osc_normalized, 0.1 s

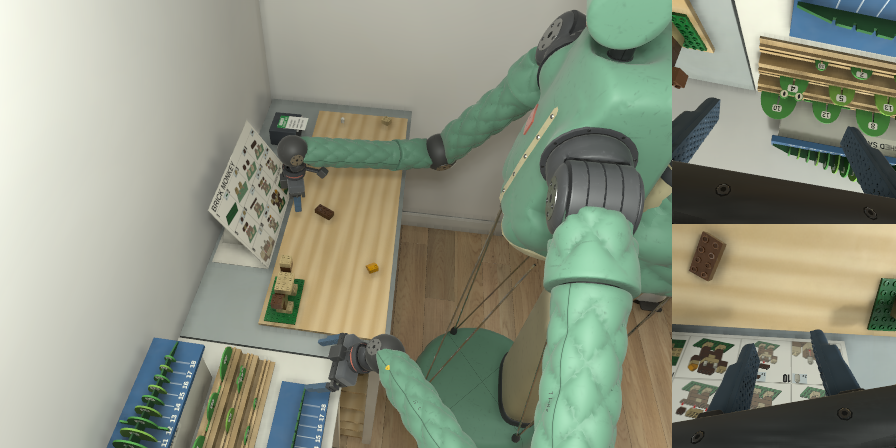R 730 -109 962, 0 0 -100, -36 93 0, 48. L 533 392 951, 77 0 -64, 0 100 0, 110. Base. Camera 358 891 2112, 16 -62 -77, -97 -23 -1

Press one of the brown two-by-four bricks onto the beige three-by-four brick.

[0.009, -0.148, -0.028, 0.000, 0.000, 0.040, 0.14, 0.000, 0.000, 0.000, 0.000, 0.000, 0.000, -1.00, 0.000, 0.000, 0.000]
